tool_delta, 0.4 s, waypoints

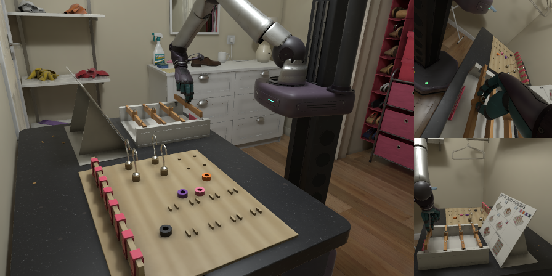R -77 351 1333, -1 100 -1, 33 0 -95, 14, tips 16 31 124, 24 59 125, 6 60 125, -9 37 62, -21 41 52. Base. Camera 1223, 1 37 93, 100 -3 0

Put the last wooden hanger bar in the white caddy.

R501501505497498500486t501510497i499495499m500494498r500500500l500500500 B500500500
